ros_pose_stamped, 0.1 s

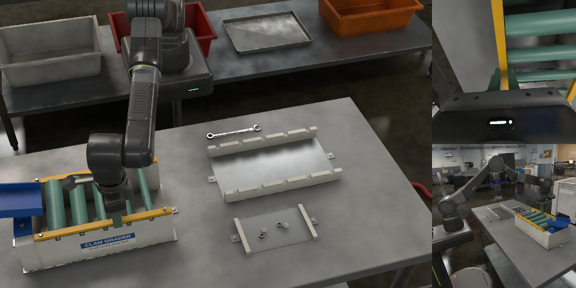R 706 -263 126, 0 0 -100, -100 0 0, 15. Base. Camera 1532 -278 1167, -68 21 -70, 28 96 2
pose: {position: {x: 0.7057, y: -0.2632, z: 0.1256}, orientation: {x: 0.706, y: -0.708, z: 0.002, w: 0.001}}
gripper: {position: 0.0148}
base: {forward: 0.0000, left: 0.0000, turn_left: 0.000}

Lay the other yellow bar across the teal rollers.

pose: {position: {x: 0.7060, y: -0.2637, z: 0.1217}, orientation: {x: 0.705, y: -0.709, z: 0.001, w: 0.001}}
gripper: {position: 0.0000}
base: {forward: 0.0001, left: -0.0002, turn_left: 0.000}
